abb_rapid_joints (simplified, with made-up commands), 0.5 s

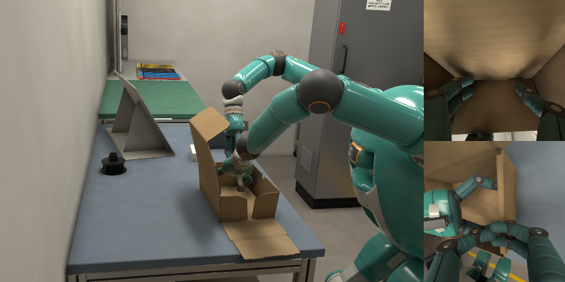R joints 125 75 -96 107 -57 56 -53, 498 -116 89, -3 46 -89, 16 -87 -46, 0, tips 0 -6 128, 12 2 129, -12 2 128. L joints 140 39 -126 99 -8 8 19, 522 -98 29, 13 -67 -73, 99 10 8, 72, tips 0 45 145, 12 -43 146, -12 -44 147. Torso joints 370. Base. Camera 696 1137 566, -9 -95 -31, -100 8 5
T_ROB_R: MoveAbsJ [124.5,75.3,-96.0,106.9,-56.7,56.3,-52.8], v10, fine, tool0;
T_ROB_R: g_MoveTo 0.0;
T_ROB_R: Set_thumb [0.0,-5.9,128.2];
T_ROB_R: Set_index [11.5,1.7,128.9];
T_ROB_R: Set_middle [-11.5,1.5,127.6];
T_ROB_L: MoveAbsJ [139.7,39.3,-126.3,99.4,-7.6,7.6,19.2], v10, fine, tool0;
T_ROB_L: g_MoveTo 71.6;
T_ROB_L: Set_thumb [0.0,45.1,145.3];
T_ROB_L: Set_index [11.5,-43.1,146.0];
T_ROB_L: Set_middle [-11.5,-44.2,146.5];
Set_torso [370.1];
Set_base [0.0,0.0,0.0];

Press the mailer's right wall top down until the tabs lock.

T_ROB_R: MoveAbsJ [123.8,74.8,-96.3,106.7,-57.0,55.6,-53.0], v10, fine, tool0;
T_ROB_R: g_MoveTo 0.5;
T_ROB_R: Set_thumb [0.0,-4.8,128.2];
T_ROB_R: Set_index [11.5,3.2,130.2];
T_ROB_R: Set_middle [-11.5,3.3,129.9];
T_ROB_L: MoveAbsJ [134.6,41.9,-120.9,100.2,-9.2,4.1,16.4], v50, fine, tool0;
T_ROB_L: g_MoveTo 72.2;
T_ROB_L: Set_index [11.5,-45.3,146.6];
T_ROB_L: Set_middle [-11.5,-43.2,146.5];
Set_base [0.0,-0.1,0.0];
